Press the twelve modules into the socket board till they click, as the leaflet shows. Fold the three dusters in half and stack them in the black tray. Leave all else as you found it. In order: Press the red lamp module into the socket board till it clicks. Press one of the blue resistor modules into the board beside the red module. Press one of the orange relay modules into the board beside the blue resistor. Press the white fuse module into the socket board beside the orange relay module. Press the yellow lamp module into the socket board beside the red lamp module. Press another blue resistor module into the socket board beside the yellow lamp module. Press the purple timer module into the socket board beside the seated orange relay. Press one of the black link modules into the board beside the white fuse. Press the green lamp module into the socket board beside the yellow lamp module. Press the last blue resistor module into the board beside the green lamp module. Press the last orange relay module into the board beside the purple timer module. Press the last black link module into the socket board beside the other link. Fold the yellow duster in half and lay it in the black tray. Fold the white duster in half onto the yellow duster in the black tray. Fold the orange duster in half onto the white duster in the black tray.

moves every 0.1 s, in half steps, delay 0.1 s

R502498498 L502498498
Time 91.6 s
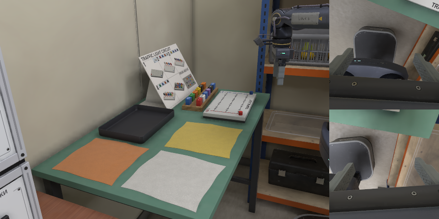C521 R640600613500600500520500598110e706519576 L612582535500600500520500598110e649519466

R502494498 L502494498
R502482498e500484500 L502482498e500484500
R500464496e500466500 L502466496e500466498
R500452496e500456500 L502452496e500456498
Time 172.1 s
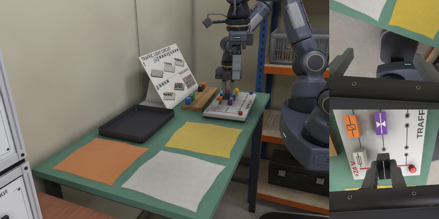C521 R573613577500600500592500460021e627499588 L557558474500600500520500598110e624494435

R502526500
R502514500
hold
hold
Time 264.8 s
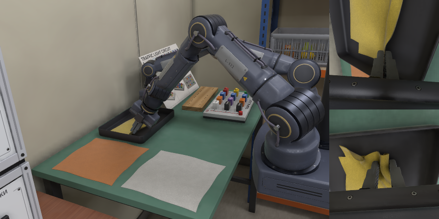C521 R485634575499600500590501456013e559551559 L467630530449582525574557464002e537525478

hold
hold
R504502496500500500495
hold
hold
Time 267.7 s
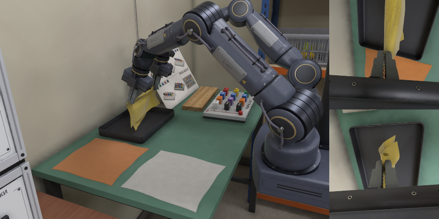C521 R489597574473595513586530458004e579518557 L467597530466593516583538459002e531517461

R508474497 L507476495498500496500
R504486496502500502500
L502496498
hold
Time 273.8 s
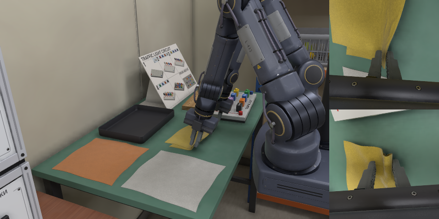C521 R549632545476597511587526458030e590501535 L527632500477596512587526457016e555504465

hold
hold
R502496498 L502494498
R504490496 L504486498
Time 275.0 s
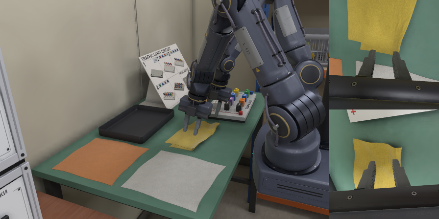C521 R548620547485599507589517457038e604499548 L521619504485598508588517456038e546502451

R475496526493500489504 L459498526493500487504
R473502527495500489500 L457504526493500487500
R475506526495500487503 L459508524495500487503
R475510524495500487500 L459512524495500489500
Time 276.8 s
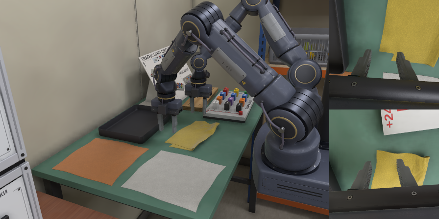C521 R537624559500600500590500456045e592509557 L503624516500600500591500459045e530518459

R504502498 L502502500500478500500
R504502498502502502503 L502502502500474500507
R504502496 L504502502500470500500
R504502496500502500503 L504502502500468500503
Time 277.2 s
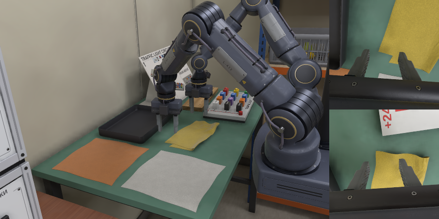C521 R538625559500600500589500455053e592509557 L503625516500600500596500473052e531518461

R504502498 L504502502500466500500
R504502498500502500503 L502504504500464500503
R504502498500502500500 L502504502500464500500
R504502496500502500503 L504504502500464500503
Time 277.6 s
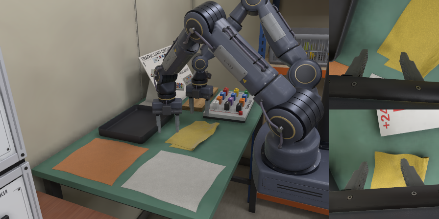C521 R538625558500600500589500454059e592509557 L503626517500600500600500501058e533518464

R504504498500502500500 L504504502500464502500
R504504498500502500503 L502504502500464500503
R504504498500502500500 L502504502500464500500
R504502496500502500500 L502504502500464500500
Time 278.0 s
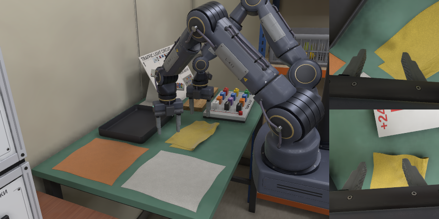C521 R539626558500600500588500453065e591509557 L504627518500600500597500524064e535518466

R504502496500502500500 L502504502500464500500
R504502498 L502504502502464500500
R504504498500502500500 L502504500500464500500
R504504498502504500503 L504504500500464500500
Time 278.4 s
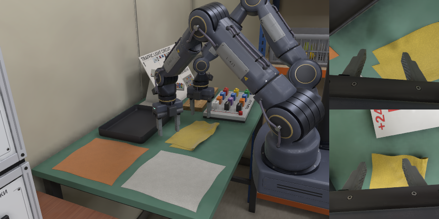C521 R540627558500600500587500452065e591509557 L504628519500600500586500552064e537518469

R502504498 L502504500500464500500
R502504496500502500500 L502504500500464500500
R502504498 L502504500500464500500
R502504498500502500503 L502506500500464502500
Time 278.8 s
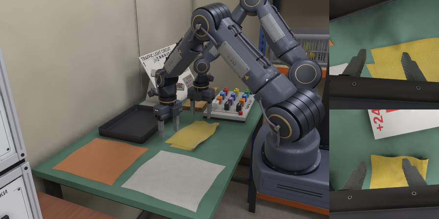C521 R540628558500600500586500450068e590509557 L504629519500600500569500572064e538518472

R502502498 L502506500500464500500
R502504496500502500500 L502504500500466500500
R502504498 L500504500500472500500
R502504498500502500500 L502504498500482500500
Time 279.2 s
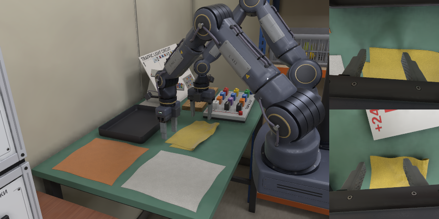C521 R540629558500600500586500449068e590510557 L504630519500600500551500586064e540519474

R502502498 L502504498
R502502498500502500500 L502504498
L500504498
R500502498
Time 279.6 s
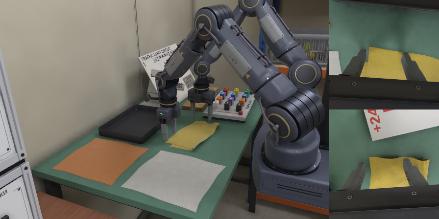C521 R540630558500600500585500448068e589510557 L504631519500600500544500590064e540519475

L500502498
R500500498500502502500
hold
hold
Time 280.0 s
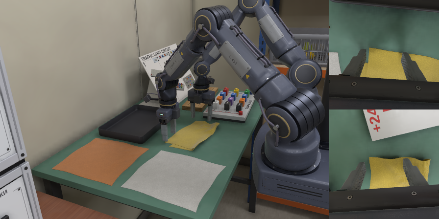C521 R540631558500600500585500447068e589510557 L504632519500600500544500590064e540520475

hold
R502502500 L502502498
R502506500 L504504498
R502510498 L504506498
R502512498 L504508498
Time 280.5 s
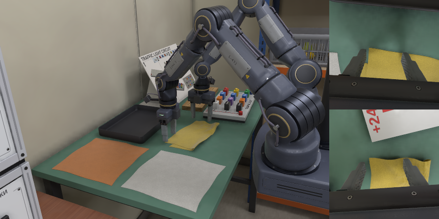C521 R540631558500600500585500447068e589510557 L504633519500600500544500590064e540520475

R500512498 L502508496
R500512498 L502508496
R500510498 L500506498
R502508498 L502506500
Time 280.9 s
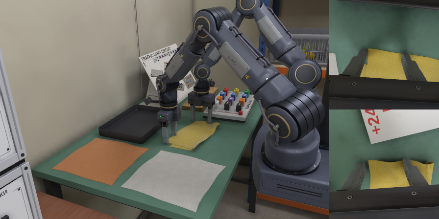C521 R540634558500600500585500447068e587512557 L505635519500600500544500590064e540521476

hold
L500502498500500502503
L500502498500500502503
L500502498500500500503
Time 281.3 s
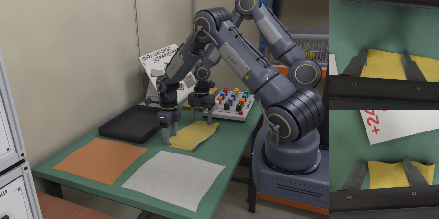C521 R540635558500600499585500447068e586512557 L505635519500600500544500590064e539521476

L500502498500500500503
hold
L502502500
R502502498502500500500
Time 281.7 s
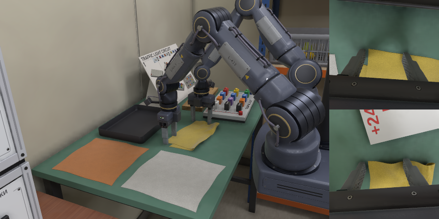C521 R540635558500600499585500447068e586512557 L505635519500600500544500590067e539521476

hold
hold
R504502496500500500490 L504502502500498500488
R506502497500500500480 L504502504500498500479
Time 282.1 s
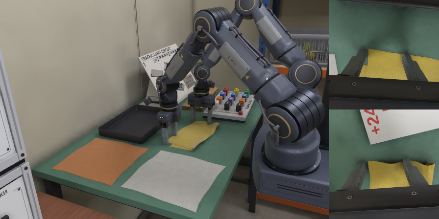C521 R540635558500600500585500447068e586512557 L505635520500600501544499590055e539521476

R509502495 L504502502
R511502493502500500471 L504502504498500502490
R513502491 L505502507
R511502493502500502490 L506502505498500500490
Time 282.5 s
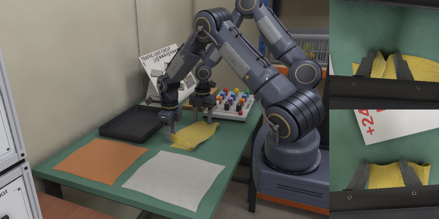C521 R542635557500600500585500447048e586512557 L505635521500600500544500590036e540521477

R511502493500500500490 L505502509500500500500
R511504493500500500490 L505502507500500500492
R511504493500500500490 L507502509
R513502493502500500490 L505502507500500500491
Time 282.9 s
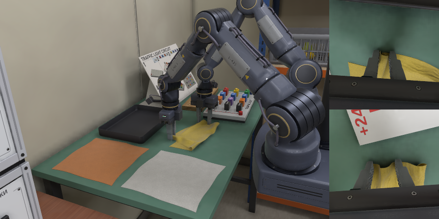C521 R543635556500600500585500447031e587511556 L506635523500600500544500590018e540521478

R513504493502500500490 L507502509
R513504493500500500490e502502504 L507502509500500502495
R513504491500500498490e501502506 L507504511500500500495
R513504491500500498490e500500502 L507502511
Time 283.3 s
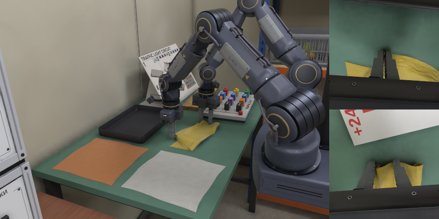C521 R545635555499600500585501447029e588510556 L507635524500600500544500590003e541522479

R509504495500500500490e496500498 L507504509
R509504495500498500490e498500498
R508504497500498498490 L506502505
R506504497500500498500
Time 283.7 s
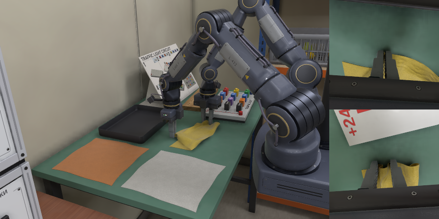C521 R546635554499600500585501447021e588510556 L507635525500600500544500590003e541522480

R502502500500500500493
R502504500502500500493
R502504500502500500495
R502502500500500500495
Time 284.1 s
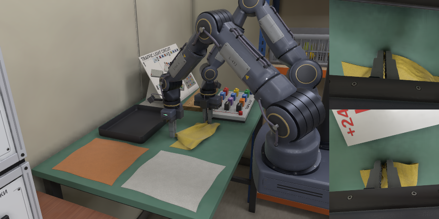C521 R547635554500600500585500447008e589510556 L508635525500600500544500590003e542522480

hold
hold
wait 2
R502498500 L504494500
R502494500502498500500 L504484500
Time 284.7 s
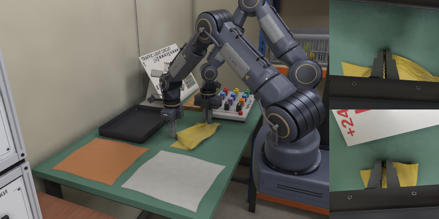C521 R547635554500600499585500447008e589510556 L508635525500600500544500590003e541522480

R502486498502496500500 L506470497
R502480498 L507460493
R502476496500496500500 L509456491
R502476496500494500500 L511456487
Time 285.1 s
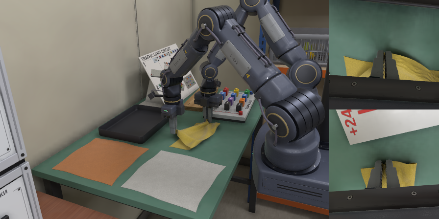C521 R547633554500600500586500448007e591508555 L509630525500600500544500590003e543519477

R504476496500494500500 L516456486
R504476496500494500500 L520458482
R504476496500496500500 L520460480
R504476496500496500500 L520460480
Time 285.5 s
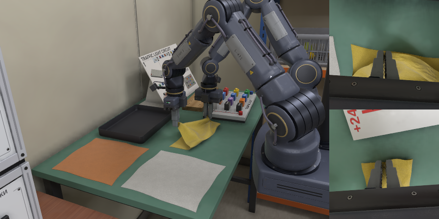C521 R547628553500600500588500452007e595506555 L511621523500600500544500590003e547513473

R504476496500494500500 L520460482
R504478496 L518464484
R504482496500496500500 L516472486
R504488496 L511480489e515486491
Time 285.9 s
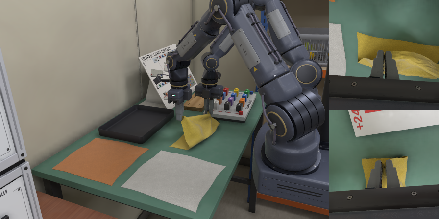C521 R548623553500600500589500455007e598504555 L515613519500600500544500590003e551507467

R502494498 L507488493
hold
hold
hold
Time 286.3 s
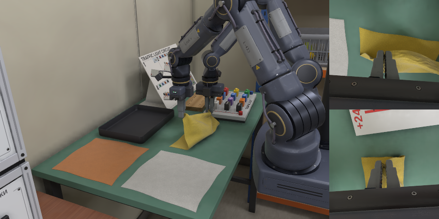C521 R548621553500600500590500456007e600503554 L517610518500600500544500590003e553505466

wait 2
R500490498 L502490498
R498480500 L502480496
R494466499 L505466494
R492456501 L507456495
